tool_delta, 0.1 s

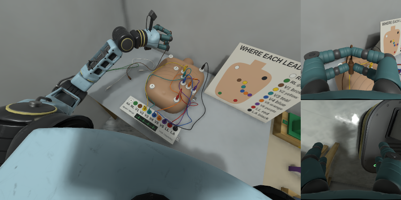R 240 930 -258, -1 100 -5, -96 0 28, 112, tips 19 -66 131, 19 66 131, -19 66 131, -19 -66 131. L 88 286 482, 85 23 48, 49 0 -87, 0, tips 19 5 108, 19 -6 108, -19 -10 107, -19 11 107. Base. Head 20 62. Camera 1359, 0 88 47, 100 0 0

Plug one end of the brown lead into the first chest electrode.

R500500500t500500500i500500500m500500500r500500500 L466541556495521501500t500491493i500513489m500513490r500487490 B500500500 E499500
